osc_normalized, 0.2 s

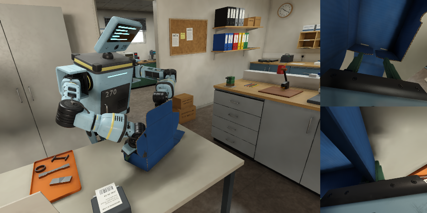R 400 -244 34, -47 1 -88, -2 -100 0, 10. L 464 4 107, 1 0 -100, -100 3 -1, 59. Base. Camera 989 -764 607, -53 77 -35, 83 55 -5

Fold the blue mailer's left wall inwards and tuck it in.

[0.011, 0.001, 0.003, -0.003, -0.060, -0.001, 0.85, -0.033, 0.079, 0.035, -0.023, 0.017, 0.159, 0.65, 0.000, 0.000, 0.000]
